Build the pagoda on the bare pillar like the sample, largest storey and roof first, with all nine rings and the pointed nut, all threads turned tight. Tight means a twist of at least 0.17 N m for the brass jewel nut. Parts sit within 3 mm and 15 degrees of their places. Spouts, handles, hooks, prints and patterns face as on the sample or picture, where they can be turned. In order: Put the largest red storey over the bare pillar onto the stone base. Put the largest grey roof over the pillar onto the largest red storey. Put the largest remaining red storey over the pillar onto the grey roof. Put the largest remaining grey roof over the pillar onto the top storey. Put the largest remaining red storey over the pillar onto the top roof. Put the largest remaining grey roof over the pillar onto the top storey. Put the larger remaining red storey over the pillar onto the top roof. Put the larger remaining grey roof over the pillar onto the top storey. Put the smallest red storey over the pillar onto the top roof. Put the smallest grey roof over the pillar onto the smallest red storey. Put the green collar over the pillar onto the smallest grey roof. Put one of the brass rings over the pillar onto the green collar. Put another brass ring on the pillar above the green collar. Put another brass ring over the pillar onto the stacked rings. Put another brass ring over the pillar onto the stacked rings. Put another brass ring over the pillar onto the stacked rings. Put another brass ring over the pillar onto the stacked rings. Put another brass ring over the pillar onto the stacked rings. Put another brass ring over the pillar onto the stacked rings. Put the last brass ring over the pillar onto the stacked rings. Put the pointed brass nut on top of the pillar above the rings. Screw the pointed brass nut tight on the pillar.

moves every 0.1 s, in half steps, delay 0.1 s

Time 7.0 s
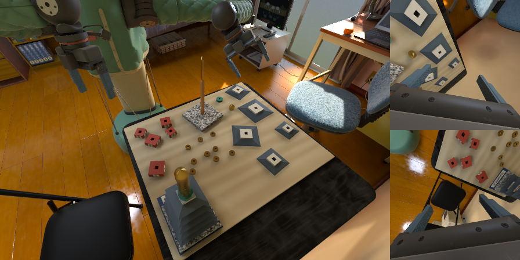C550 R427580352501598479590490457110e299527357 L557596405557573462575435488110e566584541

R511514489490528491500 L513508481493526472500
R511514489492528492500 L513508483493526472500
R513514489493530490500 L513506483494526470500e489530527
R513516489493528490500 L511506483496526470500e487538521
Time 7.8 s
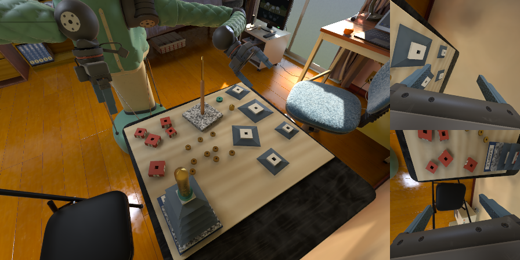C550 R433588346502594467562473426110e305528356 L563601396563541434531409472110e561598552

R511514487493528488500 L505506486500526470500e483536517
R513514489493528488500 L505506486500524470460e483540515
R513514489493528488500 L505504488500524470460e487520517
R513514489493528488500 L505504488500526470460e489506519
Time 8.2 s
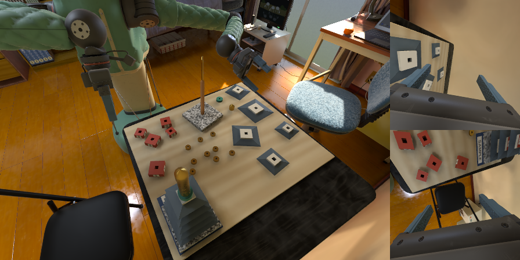C550 R436592343502592461542464417110e308529356 L565603393558528423504405469106e557605557

R513516487493526488500 L503504490500526470471
R513514487493526488460 L503504490502524468500e487522511
R513516489495528486460 L503506490502524468500e487524511
R513514489493528486460 L503506490502524468500e493508510
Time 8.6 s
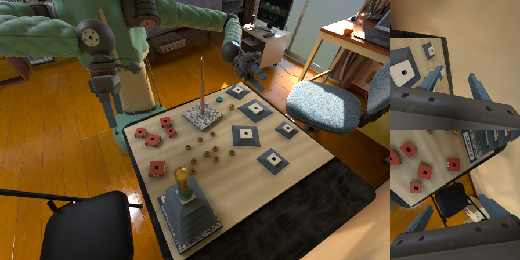C550 R439596340502590456521457412110e312531355 L566605390548517414477408469066e554608562

R513514489493526486466e526512495 L500504492502524470500e499492510
R513514489493526486500 L498504494504526470500e500488508
R513514487493526484500 L498504494504526470500
R515516487493526484500 L498506494504526468500
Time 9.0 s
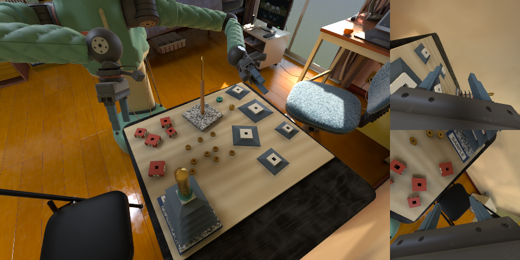C550 R443599337503587451498451413067e316533354 L566607388534509406451417474066e552608565

R513516489495526486500 L498506494504524470500
R513514489495526486500 L498506496504524470500
R513514489493526484500 L498508496504524470500
R513516489493526482500 L498506496504526470500
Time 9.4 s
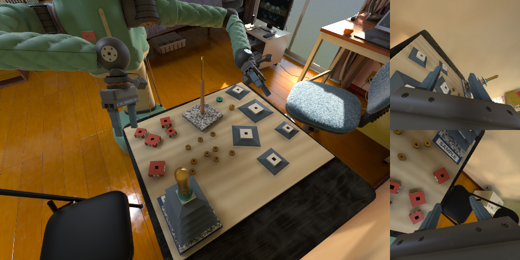C550 R446603334502585447475449418067e319537353 L566609387518506402430431483066e553603567

R513516489495524484500 L496506498504526470500
R513516489495524484500 L496506500506526470500
R513516489493526482500 L496508500506526470500
R511516489493524482500 L496506498505526472500
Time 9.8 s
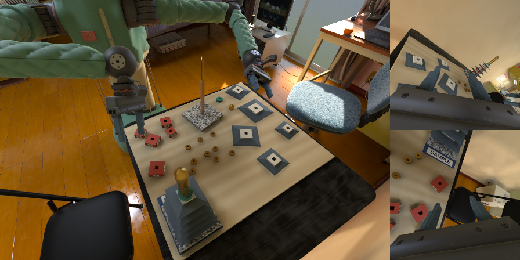C550 R449608332502582443454450426067e323542352 L566611386500508400414449496066e555595567

R511516489493524482500 L496506500505526472500e513484479
R513514489493524482500 L494508502505528472500
R513516489495524482500 L496510502505528472500e509510476
R513516489495524482500 L496508502505528474500e509514474
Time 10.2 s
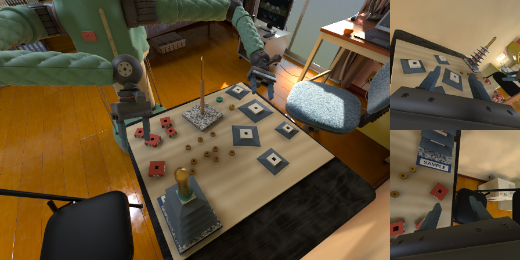C550 R452612329503579439435455439067e326547351 L565614386482514403406468513066e557591564

R513516489493524482500 L496508504507528474500e507522474
R510516491493524482500 L496510506507528474500e507524472
R510518491493524480500 L496510506509530474500e508528470
R512518491495522480500 L496510506509530476500e510524464
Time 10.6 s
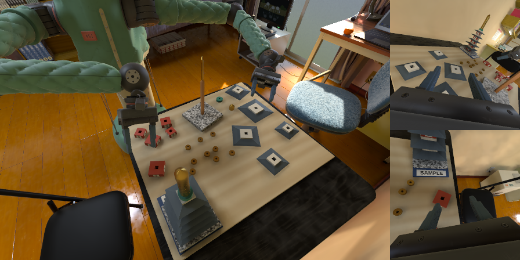C550 R455616326502576435419462454067e329553351 L565618386466524409406485531066e558595561

R512518491495522480500 L496508508509530476500e512516461
R510518491493522480500 L496510508511530477500e514506461
R511518489493522480500 L495510510511530479500e516500457
R511520489493522480500 L495512510513532479500e520484453
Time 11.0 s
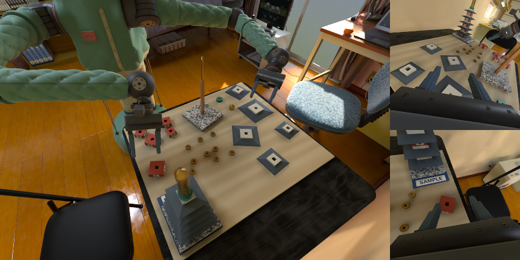C550 R458621324502573431408474470067e332559350 L565621387452538421414497551066e559599555

R510518491495522480500 L495512510513530481500
R510518493495522478500 L495510512515530481500
R510518493493520478500e524536501 L497510512515532481500
R508516492493518480500e524528501 L497510514517532483500
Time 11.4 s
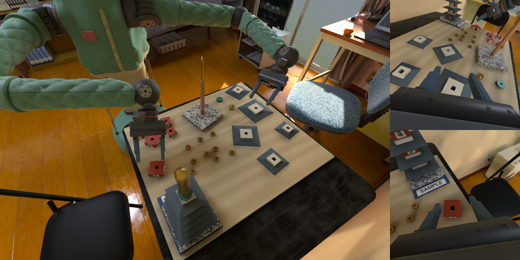C550 R461625321501570428402488487067e335566350 L564624390442552438428503569066e563595547

R506512494495516484500e522524503 L497508514517528485500
R504510496497512490500e516526503 L497508512515524487500
R502502498498506494500 L498502508510518491500
R500502500500504496500 L496502508506512494500
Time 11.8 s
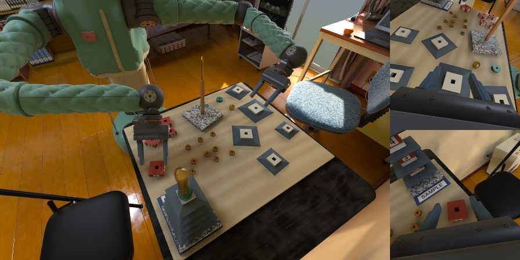C550 R463629320501567426400498497067e337571351 L565627392438565456443501582066e566587539

R498500500500502496500 L496498506504506496500
R498498502
hold
hold
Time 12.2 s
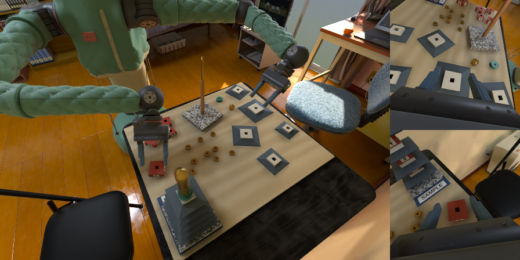C550 R463629320501567426400500498067e337572351 L564627392437567460446500584066e567585537

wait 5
R498494502 L496494502
L496494504
R496494502 L496494504
hold
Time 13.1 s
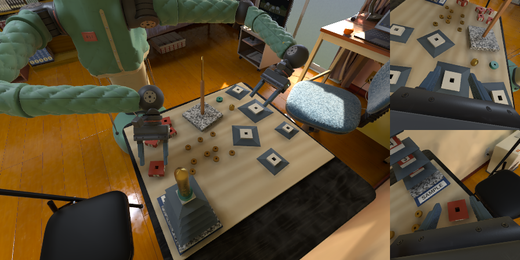C550 R463629320501567426400500498067e337572351 L564627393437567460446500584066e567585537

R498496502
hold
R498502502
R498514502498502500500
R500528504
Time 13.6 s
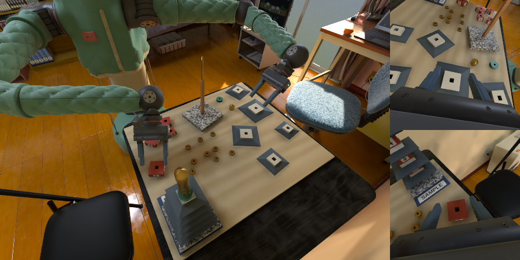C550 R463630320501567426400500499067e337572351 L564627393437567460446500584066e567585537

R500540504
R498540502
R498526502
R498510502
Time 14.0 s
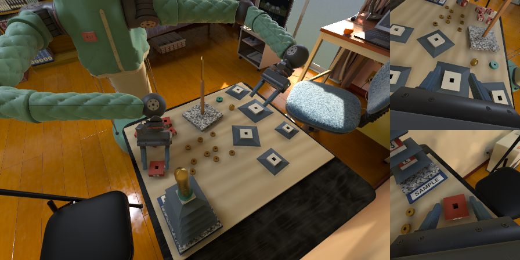C550 R463638320501567426400500499067e338577351 L564627392437567460446500584066e567585537

R498500502
R498498502
R500496502500500500478
hold
R498496502
